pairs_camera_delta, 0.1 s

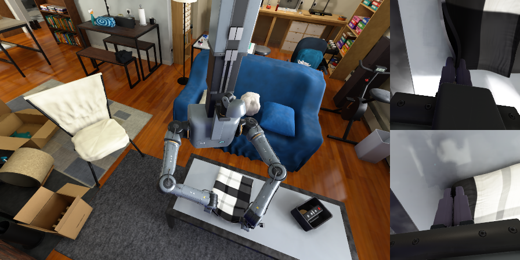R 101 566 1226, 2 55 84, 40 -77 50, 6. L 339 651 1166, 2 55 84, 40 -77 50, 6. Base. Camera 1310, 5 -67 -74

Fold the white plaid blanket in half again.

R: position x=+0 y=-2 z=-1 rotation rx=-0.1 ry=-0.2 rz=+0.2 grip=+1 | L: position x=+0 y=-2 z=-1 rotation rx=-0.3 ry=-0.1 rz=+0.1 grip=-3 | base forward=+0 left=+0 turn_left=+0.0
